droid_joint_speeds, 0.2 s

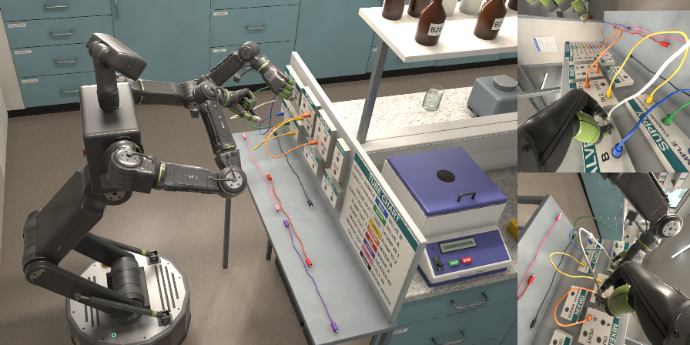R joints 75 11 -50 118 29 -106 -13, 493 -15 274, 71 -38 -60, 46 89 -2, 1, tips 15 36 124, 16 60 125, 6 45 62, -10 42 56, -22 41 51. L joints 68 13 -19 77 54 -82 -78, 670 109 257, 77 0 -64, 1 100 1, 2, tips 17 -35 125, 16 -58 125, 7 -45 63, -10 -43 56, -22 -41 51. Torso joints 370. Base. Camera -1 -1487 1373, 26 71 -66, 96 -28 7

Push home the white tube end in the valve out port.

[0.00, 0.00, 0.00, 0.00, 0.00, 0.00, 0.00, 1.00, 0.000, 0.000, 0.000, 0.000, 0.000, 0.000, 0.000, 0.000, 0.000, 0.000, 0.000, 0.000, 0.000, 0.000, 0.000, 0.02, -0.01, 0.00, -0.07, 0.01, 0.02, -0.04, 1.00, 0.002, -0.022, -0.009, 0.003, 0.019, -0.011, 0.000, 0.000, 0.000, 0.000, 0.000, 0.000, 0.000, 0.000, 0.000, 0.000, 0.000, 0.000, 0.00]
